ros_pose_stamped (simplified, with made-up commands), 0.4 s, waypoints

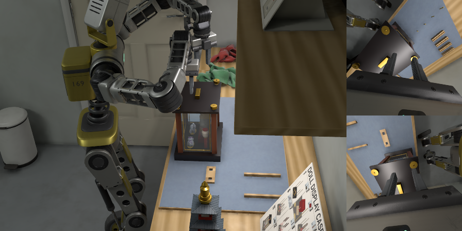R 335 -164 336, 0 0 -100, -98 20 0, 39. L 430 25 349, 0 0 -100, 93 36 0, 39. Base. Camera 217 -1663 1186, 4 84 -54, 99 -8 -6
right_pose: {position: {x: 0.3352, y: -0.1637, z: 0.3357}, orientation: {x: -0.634, y: 0.773, z: 0.001, w: 0.001}}
right_gripper: {position: 0.0395}
left_pose: {position: {x: 0.4302, y: 0.0253, z: 0.3493}, orientation: {x: -0.565, y: -0.825, z: 0.001, w: 0.001}}
left_gripper: {position: 0.0387}
base: {forward: 0.0000, left: 0.0000, turn_left: 0.000}

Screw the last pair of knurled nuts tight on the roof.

right_pose: {position: {x: 0.3261, y: -0.1610, z: 0.3301}, orientation: {x: -0.796, y: 0.605, z: 0.001, w: 0.000}}
left_pose: {position: {x: 0.4432, y: 0.0217, z: 0.3460}, orientation: {x: -0.362, y: -0.932, z: 0.001, w: 0.000}}
